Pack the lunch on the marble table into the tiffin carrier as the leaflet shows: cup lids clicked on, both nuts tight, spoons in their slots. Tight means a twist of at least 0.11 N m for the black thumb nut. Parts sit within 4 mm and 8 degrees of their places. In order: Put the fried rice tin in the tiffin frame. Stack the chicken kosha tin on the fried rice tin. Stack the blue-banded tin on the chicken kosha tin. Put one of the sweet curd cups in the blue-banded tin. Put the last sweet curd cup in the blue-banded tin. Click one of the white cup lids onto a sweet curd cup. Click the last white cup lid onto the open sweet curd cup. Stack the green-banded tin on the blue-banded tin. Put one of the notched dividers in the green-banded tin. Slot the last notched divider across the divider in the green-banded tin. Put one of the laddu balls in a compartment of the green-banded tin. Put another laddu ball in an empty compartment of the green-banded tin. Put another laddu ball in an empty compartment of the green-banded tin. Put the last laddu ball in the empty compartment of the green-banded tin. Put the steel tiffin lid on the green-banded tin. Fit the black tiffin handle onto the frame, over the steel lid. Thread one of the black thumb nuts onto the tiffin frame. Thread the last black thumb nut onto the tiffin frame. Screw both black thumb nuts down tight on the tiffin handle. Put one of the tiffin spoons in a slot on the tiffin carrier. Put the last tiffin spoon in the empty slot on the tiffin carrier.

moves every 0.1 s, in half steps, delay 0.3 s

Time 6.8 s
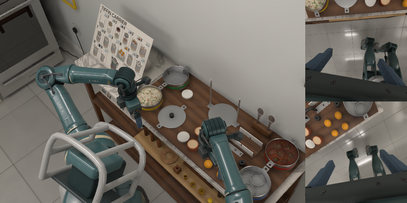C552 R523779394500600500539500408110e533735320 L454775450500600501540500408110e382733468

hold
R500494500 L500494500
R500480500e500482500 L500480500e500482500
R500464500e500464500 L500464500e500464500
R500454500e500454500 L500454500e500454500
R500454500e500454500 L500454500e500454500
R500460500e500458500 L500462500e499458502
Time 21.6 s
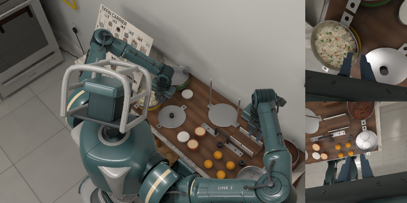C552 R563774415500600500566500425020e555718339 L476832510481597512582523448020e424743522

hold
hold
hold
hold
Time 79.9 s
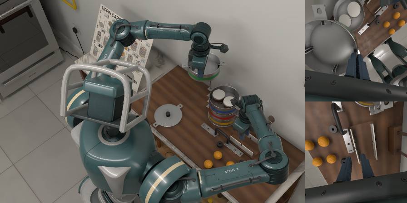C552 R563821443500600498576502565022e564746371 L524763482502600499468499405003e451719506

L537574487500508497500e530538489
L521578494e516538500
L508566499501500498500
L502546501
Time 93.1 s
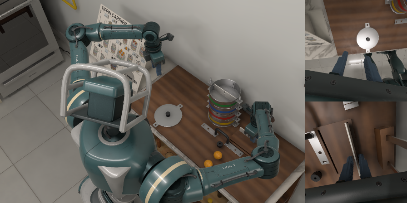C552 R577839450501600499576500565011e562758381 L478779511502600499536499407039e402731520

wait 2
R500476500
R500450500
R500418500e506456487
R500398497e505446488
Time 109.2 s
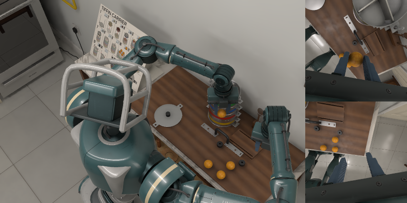C552 R569782403501600499589499454048e557736329 L541788458503600498600497494034e472729491

R418578538500478500500 L520498616
R419580537502478501500 L522500607
R419580537502480501500 L516514577503498500500
R418580535502480501500 L509524542
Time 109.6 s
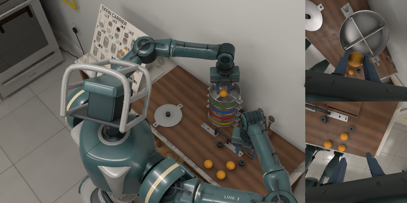C552 R554797410501600499594499467048e560737336 L546787483502600497600498495034e470733494

R419578537502478501500 L504520517
R426574535502480501500e505526590
R448564524500486500500
R473550511
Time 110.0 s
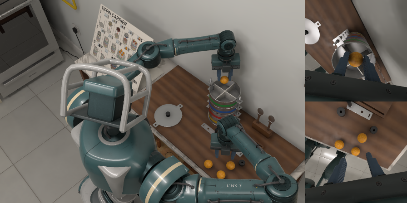C552 R537814418501600499598499482048e564741351 L549789500502600498600498496034e473738492

R490528502502498501500
hold
hold
hold
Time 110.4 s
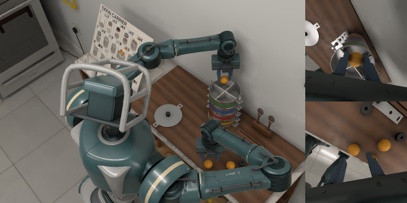C552 R525828423501600499600499492048e565747366 L549790501503600499600497496034e474739492

R499518502 L498514499500502500500
R497534500 L498526499e499506504
R497542500 L499536502499502502500e499512502
R497536500 L500538500e500514500
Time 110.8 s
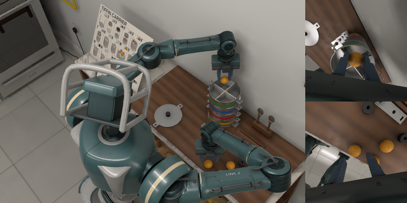C552 R525829423500600500600500493048e565747365 L549790501503600499600497496034e474739492

R497532500 L498536499
R500528500500500500482 L500528500
R501516498 L500516500
R500506500
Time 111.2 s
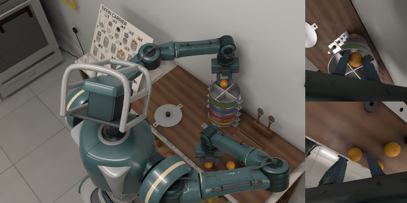C552 R525836423500600500600500493048e565752367 L549797501502600498600498494034e474741492

R500500500 L500500500
hold
hold
R500500500500500500494
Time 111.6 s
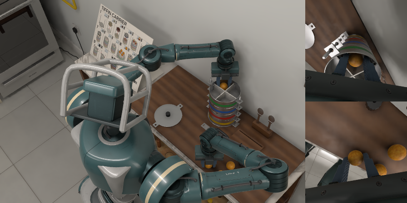C552 R524840423500600499600500493034e565754368 L549801501502600498600498494034e474743493

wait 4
L499504502
L499508502500500500510
L499508502500500500504
hold
hold
R500496500
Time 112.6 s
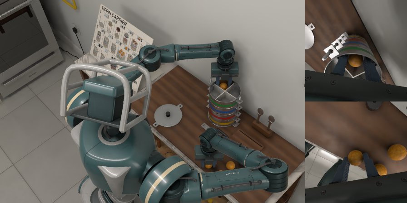C552 R524840423500600499600500493034e565754368 L549802501502600498600498494042e474743493

R500478500
R500452500
R500420500
R500396500e497438485 L500496500
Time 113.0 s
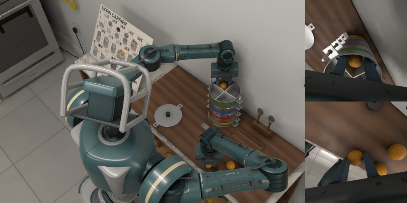C552 R524840423500600499600500493034e565754368 L549802501502600498600498494038e474744493

R500384500 L500474500
R500382506 L500448500
R509390526 L492416501
R520402551 L476400503500504500500
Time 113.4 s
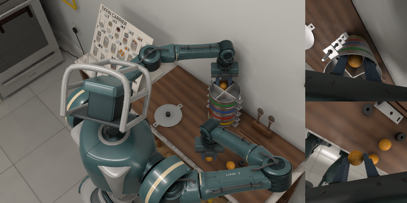C552 R525821423500600500600500493034e565745365 L549802501502600498600498494038e473743493

R529430574 L447414510500522500500
R536456588e488478561 L419444513500540500503e419452565
R540472599e483484572 L396470517500552500500
R545476605 L381488517500558500500
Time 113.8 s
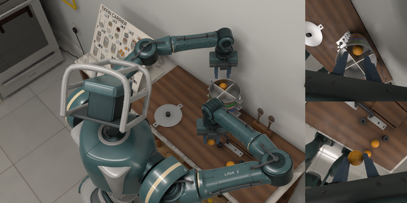C552 R528799431500600500600500493034e563734364 L546784501502600499600497491038e471736494

R546478610501498498500 L374500516500560500500
R547480612 L372502518502558501500
R545482611 L372502518500558503500
R545482605e457504589 L374502516499558502500e379510532
